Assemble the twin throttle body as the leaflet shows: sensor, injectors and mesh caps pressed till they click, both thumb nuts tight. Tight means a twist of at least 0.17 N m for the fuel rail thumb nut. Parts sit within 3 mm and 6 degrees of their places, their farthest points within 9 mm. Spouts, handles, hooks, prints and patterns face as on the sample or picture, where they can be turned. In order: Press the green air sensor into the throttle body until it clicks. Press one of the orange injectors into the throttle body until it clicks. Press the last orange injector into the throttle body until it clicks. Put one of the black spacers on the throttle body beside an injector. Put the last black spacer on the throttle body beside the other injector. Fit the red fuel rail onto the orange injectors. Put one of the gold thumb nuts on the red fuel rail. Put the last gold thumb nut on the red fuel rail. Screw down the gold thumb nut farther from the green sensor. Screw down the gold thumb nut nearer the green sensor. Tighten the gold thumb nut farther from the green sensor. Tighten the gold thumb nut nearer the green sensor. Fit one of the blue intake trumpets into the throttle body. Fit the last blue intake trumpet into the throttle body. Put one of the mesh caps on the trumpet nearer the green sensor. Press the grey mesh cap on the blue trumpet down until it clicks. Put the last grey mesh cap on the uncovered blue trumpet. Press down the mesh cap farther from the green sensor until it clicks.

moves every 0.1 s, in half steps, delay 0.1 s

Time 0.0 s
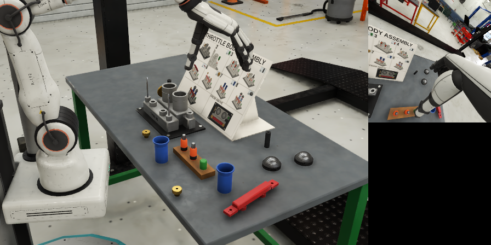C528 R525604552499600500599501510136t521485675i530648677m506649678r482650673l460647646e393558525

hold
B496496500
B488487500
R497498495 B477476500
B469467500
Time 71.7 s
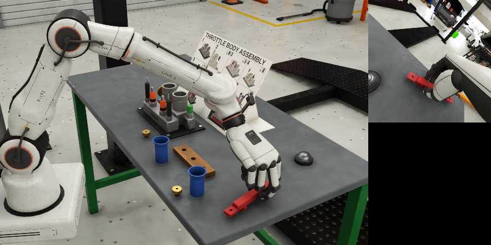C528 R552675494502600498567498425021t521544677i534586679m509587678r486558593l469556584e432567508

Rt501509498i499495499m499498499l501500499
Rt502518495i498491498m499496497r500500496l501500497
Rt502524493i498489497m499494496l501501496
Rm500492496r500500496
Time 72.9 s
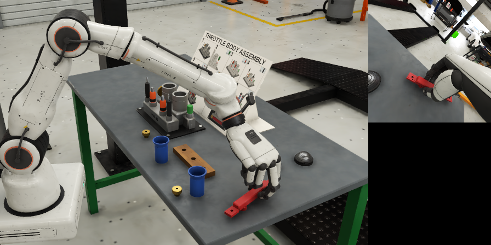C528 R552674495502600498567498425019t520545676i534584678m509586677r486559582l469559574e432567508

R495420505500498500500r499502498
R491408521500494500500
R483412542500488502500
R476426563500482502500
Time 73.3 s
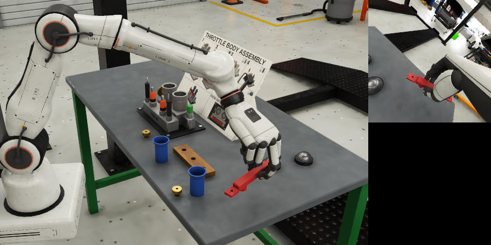C528 R551655500502600498570497429019t520546676i534584678m509586678r485561580l469560572e423563509

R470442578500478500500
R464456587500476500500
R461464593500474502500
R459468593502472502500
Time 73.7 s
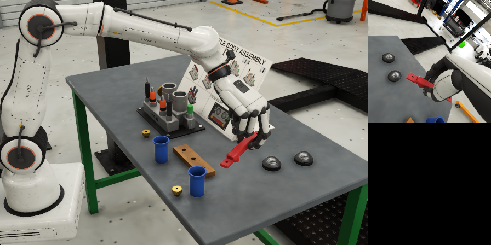C528 R544645516503600498580497440019t520546676i534584678m509586678r485561580l469560572e415560510

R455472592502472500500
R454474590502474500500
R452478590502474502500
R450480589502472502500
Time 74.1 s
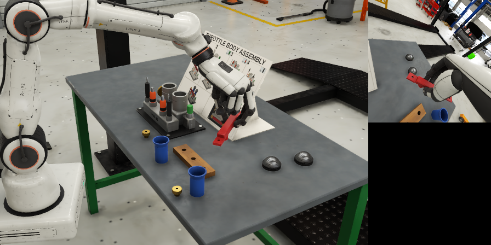C528 R535640536503600498591497458019t520546676i534584678m509586678r485561580l469560572e406558510

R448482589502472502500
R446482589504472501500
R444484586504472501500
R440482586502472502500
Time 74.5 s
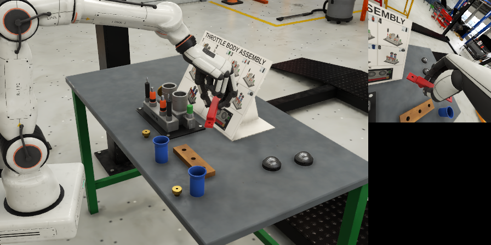C528 R523636556503600499597497478019t520546676i534584678m509586678r485561580l469560572e399557509

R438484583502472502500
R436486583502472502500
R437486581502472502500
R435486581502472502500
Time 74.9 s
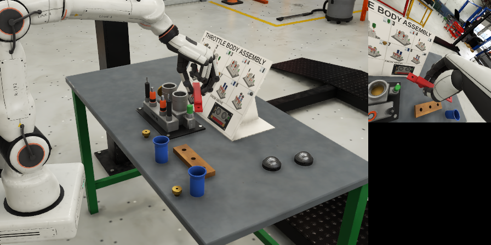C528 R508632577503600499600497501019t520546676i534584678m509586678r485561580l469560572e393557507

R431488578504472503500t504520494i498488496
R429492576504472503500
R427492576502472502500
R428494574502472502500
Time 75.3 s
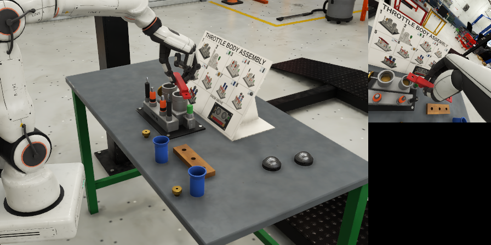C528 R494631592502600500598498520019t520545676i534584678m509586678r485561580l469560572e391557505

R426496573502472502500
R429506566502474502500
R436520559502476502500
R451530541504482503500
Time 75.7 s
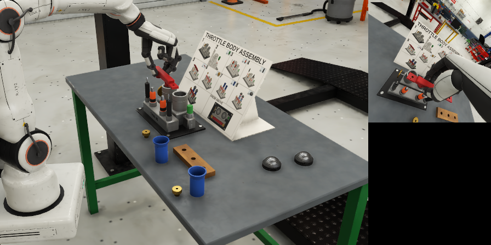C528 R478631608502600500592498539019t520545676i534584678m509586678r485561580l469560572e390557505

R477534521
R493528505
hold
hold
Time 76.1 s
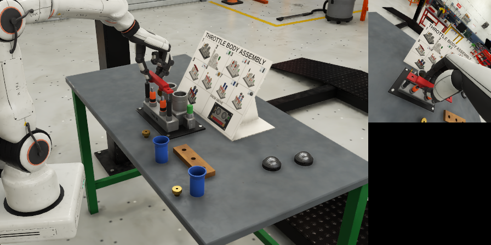C528 R474638612502600501589498545019t521545676i534584678m509586678r485561580l469560572e391557505

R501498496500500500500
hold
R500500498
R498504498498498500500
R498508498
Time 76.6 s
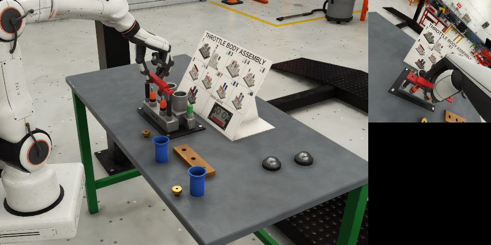C528 R474638612501600501590498545019t521545676i534584678m509586678r485561580l469560572e391557505

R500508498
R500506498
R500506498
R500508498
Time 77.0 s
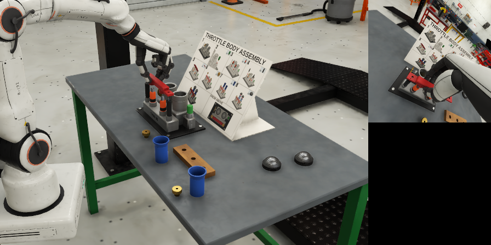C528 R474640612501600500589499545019t521545676i534584678m509586678r485561580l469560572e391557506

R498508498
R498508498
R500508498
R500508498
